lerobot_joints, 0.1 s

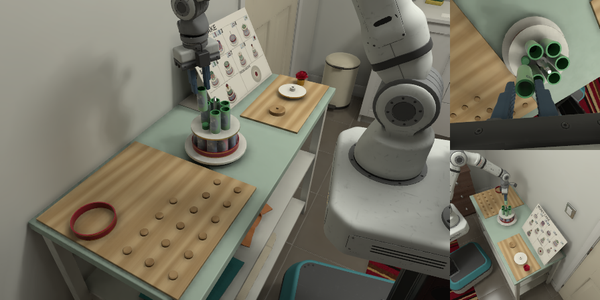R joints 11 25 107 -4 49 33, 572 -106 989, -5 -5 -100, -65 -75 7, 27. Torso joints 530. Base. Camera 238 690 1447, 25 -75 -62, -95 -32 0
{"j1.pos": 10.8, "j2.pos": 25.3, "j3.pos": 107.3, "j4.pos": -4.3, "j5.pos": 48.6, "j6.pos": 33.1, "grip.pos": 24, "t1.pos": 530.0, "forward.pos": 0.0, "left.pos": 0.0, "turn_left.pos": 0.0}

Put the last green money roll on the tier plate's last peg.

{"j1.pos": 11.6, "j2.pos": 25.2, "j3.pos": 107.0, "j4.pos": -4.7, "j5.pos": 49.0, "j6.pos": 32.5, "grip.pos": 22, "t1.pos": 530.0, "forward.pos": 0.0, "left.pos": 0.0, "turn_left.pos": 0.0}
